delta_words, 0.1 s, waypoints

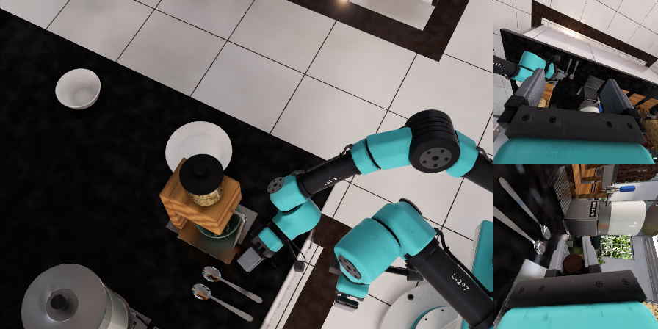R -58 1502 400, -74 24 -63, -12 -97 -22, 24. L 158 1158 275, 0 100 0, -32 0 -95, 94. Camera 1648, -3 91 41, 100 4 0

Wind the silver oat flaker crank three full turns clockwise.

R left 7 up 22 near 15 tipaway 0 close 5 L near 1 tipaway 0
